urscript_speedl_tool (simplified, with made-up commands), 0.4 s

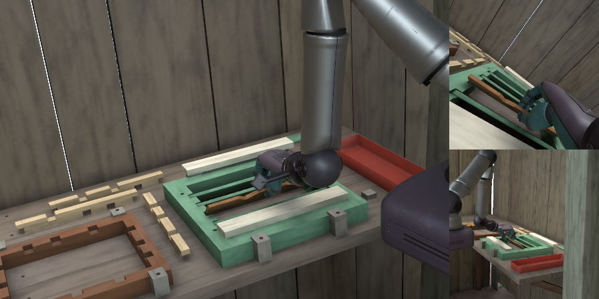R 26 619 1186, -19 88 43, -36 -47 81, 3, tips 15 39 124, 23 57 125, 6 57 125, -10 41 58, -21 40 53. Base. Camera 680, -4 40 92, 99 10 0

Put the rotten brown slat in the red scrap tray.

speedl(in_tool([0.002, 0.024, -0.068, 0.00, 0.00, 0.00]), a=5)
rq_move(255)
set_thumb([-0.003, -0.001, 0.002])
set_index([-0.001, -0.003, -0.001])
set_middle([0.000, 0.000, 0.000])
set_ring([-0.002, 0.002, -0.003])
set_little([-0.001, 0.002, -0.004])
set_base([0.000, 0.000, 0.000])
